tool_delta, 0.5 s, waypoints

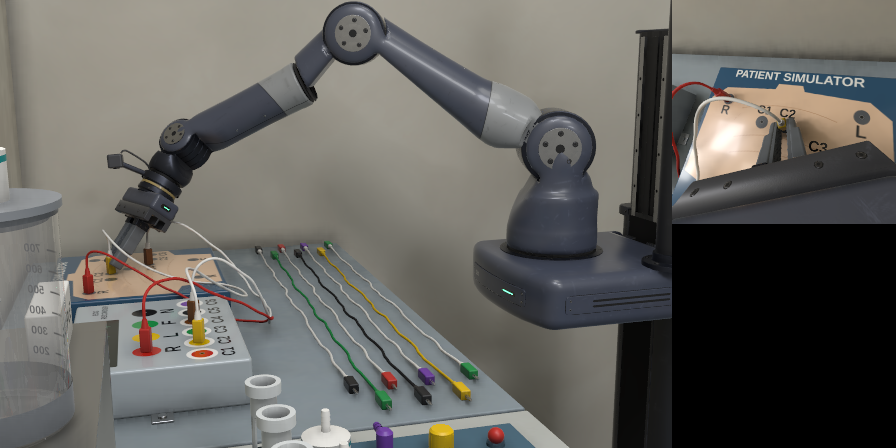R -362 315 1305, -48 79 -39, -63 0 78, 11. Base. Camera 1237, 0 20 98, 100 2 0

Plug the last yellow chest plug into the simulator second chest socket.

R500500500500499500515 B500500500
